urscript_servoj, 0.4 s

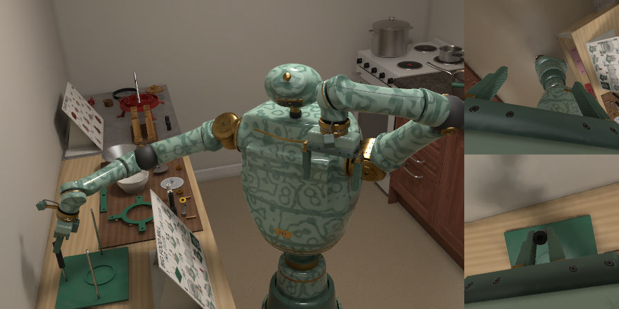R joints 55 62 -44 62 -152 84 19, 535 -636 160, 29 -31 -90, -74 -67 -1, 19. L joints 162 44 -119 102 -88 125 -173, 355 233 545, 7 0 -100, 0 -100 0, 110. Torso joints 386. Base. Camera 1330 596 1168, -74 -48 -47, -52 85 -6
servoj([0.9657, 1.0735, -0.7632, 1.0744, -2.6452, 1.4708, 0.3304]) # right
rq_move(211) # right
servoj([2.8355, 0.7603, -2.0718, 1.7837, -1.5399, 2.1882, -3.0120]) # left
rq_move(0) # left
set_torso([0.386])
set_base([0.000, 0.000, 0.0000])

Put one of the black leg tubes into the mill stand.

servoj([0.8939, 0.9908, -0.7546, 0.9538, -2.6363, 1.3207, 0.3680]) # right
rq_move(255) # right
set_base([0.000, 0.000, 0.0005])
